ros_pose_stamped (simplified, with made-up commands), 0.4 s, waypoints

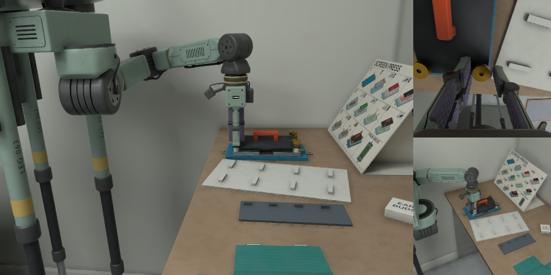R 505 238 63, 0 -1 -100, 27 -96 1, 32. Base. Camera 762 -627 339, -36 89 -29, 93 36 -4
pose: {position: {x: 0.5048, y: 0.2380, z: 0.0629}, orientation: {x: 0.990, y: 0.138, z: 0.000, w: 0.003}}
gripper: {position: 0.0321}
base: {forward: 0.0000, left: 0.0000, turn_left: 0.000}

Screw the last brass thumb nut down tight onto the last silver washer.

pose: {position: {x: 0.5061, y: 0.2382, z: 0.0633}, orientation: {x: 0.851, y: 0.526, z: 0.000, w: 0.002}}
